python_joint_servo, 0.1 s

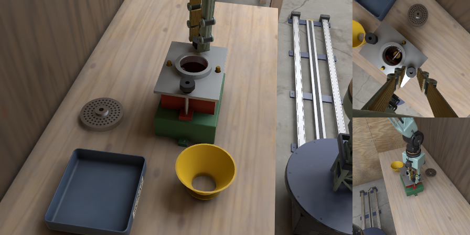R joints -17 30 120 0 30 165, 639 188 1011, 0 0 -100, 54 -84 0, 44. Torso joints 164. Camera 543 1009 1555, 13 -69 -72, -98 -19 1
arm.servo_j([-0.299, 0.522, 2.093, 0.000, 0.530, 2.876])
arm.gripper.move(0.044)
torso.move(0.164)

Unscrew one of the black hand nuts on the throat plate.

arm.servo_j([-0.299, 0.522, 2.093, 0.000, 0.530, 2.936])
arm.gripper.move(0.004)
